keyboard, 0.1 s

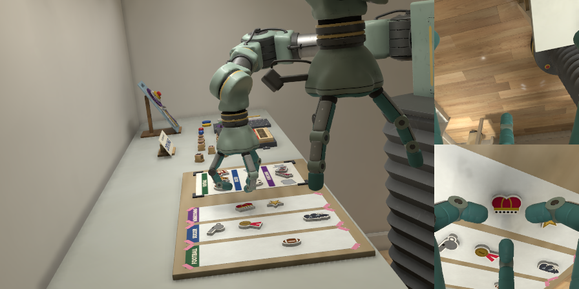R 16 372 1167, 0 100 0, 99 0 -13, 43, tips 0 -30 132, 26 15 132, -26 14 132. L 150 194 678, 0 100 0, -33 0 95, 142, tips 0 82 147, 71 -41 147, -71 -41 147. Base. Camera 1251, -3 22 98, 99 11 0

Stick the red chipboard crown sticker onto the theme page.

-
